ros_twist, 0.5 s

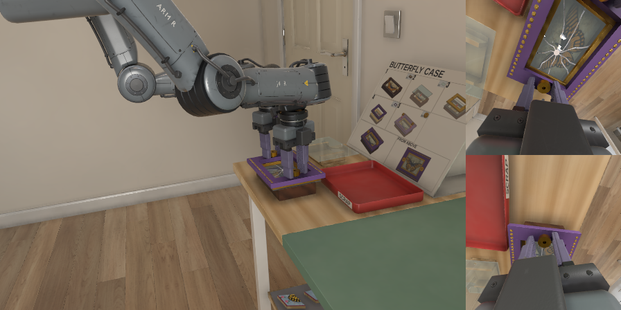R 455 -7 70, 0 0 -100, -95 -32 0, 36. L 453 148 69, 0 0 -100, -95 -31 0, 36. Base. Camera 90 -893 474, 21 91 -35, 96 -26 -9

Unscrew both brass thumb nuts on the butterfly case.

right_twist: {linear: {x: -0.001, y: -0.003, z: -0.001}, angular: {x: 0.00, y: 0.01, z: -1.90}}
right_gripper: {position: 0.036}
left_twist: {linear: {x: -0.001, y: -0.001, z: 0.000}, angular: {x: 0.00, y: 0.01, z: -1.89}}
left_gripper: {position: 0.036}
cmd_vel: {linear: {x: 0.000, y: 0.000}, angular: {z: 0.000}}
